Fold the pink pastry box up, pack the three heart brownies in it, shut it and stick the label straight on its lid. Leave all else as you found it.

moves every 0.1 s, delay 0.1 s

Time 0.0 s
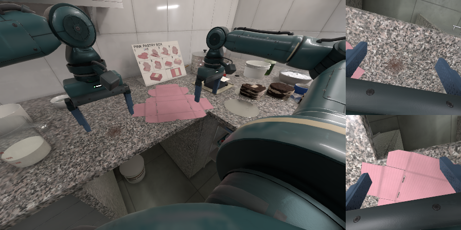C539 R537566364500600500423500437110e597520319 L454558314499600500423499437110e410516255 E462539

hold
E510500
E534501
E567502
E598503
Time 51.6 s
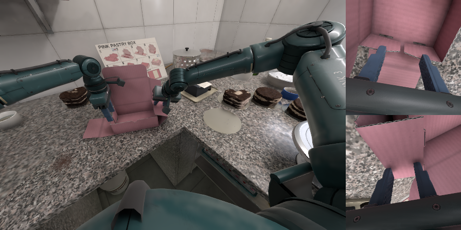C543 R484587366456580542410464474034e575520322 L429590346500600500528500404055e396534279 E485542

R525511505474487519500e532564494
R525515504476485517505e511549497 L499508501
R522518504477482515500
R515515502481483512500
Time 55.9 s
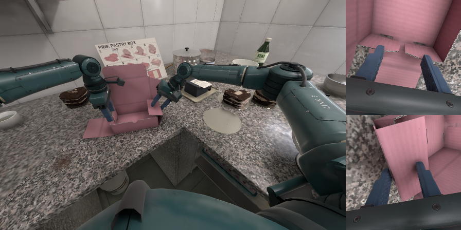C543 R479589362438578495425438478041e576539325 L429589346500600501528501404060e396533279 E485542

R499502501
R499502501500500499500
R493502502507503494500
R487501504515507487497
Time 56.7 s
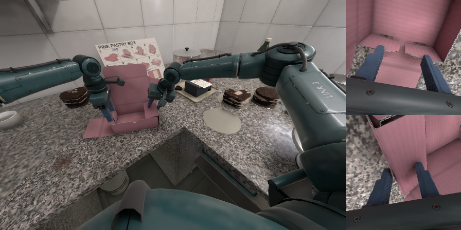C543 R475591364458586528410464474038e565523325 L429589346500600501528501404060e396533279 E485542

R498507506513504495500
hold
hold
R500507505509502494494
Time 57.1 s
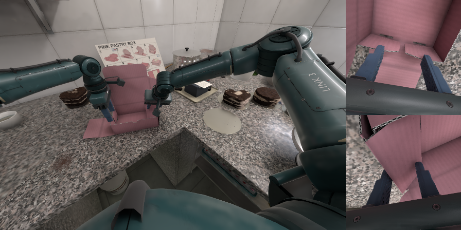C543 R474593365464583543407474473038e561520324 L429589346500600501528501404060e396533279 E485542

R500511508518503489490
R501516510520502487490
R501517511517501488490
R501509506511501493481
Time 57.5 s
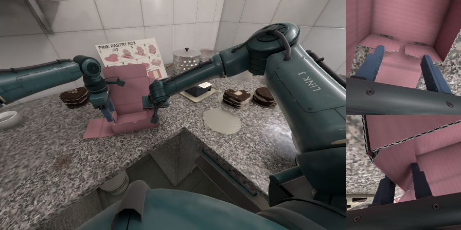C543 R474596368475576561404491472026e553519324 L429589346500600501528500404060e397533279 E485542

R503506503
R502507502
R501507501
R501507502
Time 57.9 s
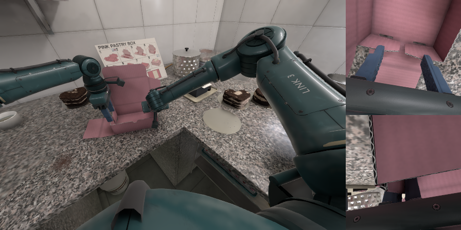C543 R475597369480570568404500472006e550520325 L429589346500600501528501404060e396533279 E485542

R501507502
hold
hold
hold
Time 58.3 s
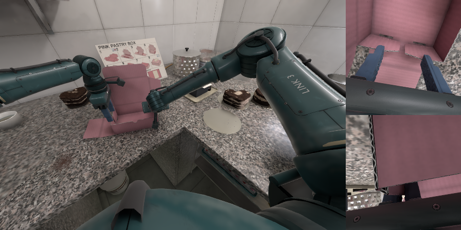C543 R475598369480570569404500472006e550521325 L429589346500600501528501404060e396533279 E485542

R501511501
R501517501
R501519500e501516504
R501519500e503517504
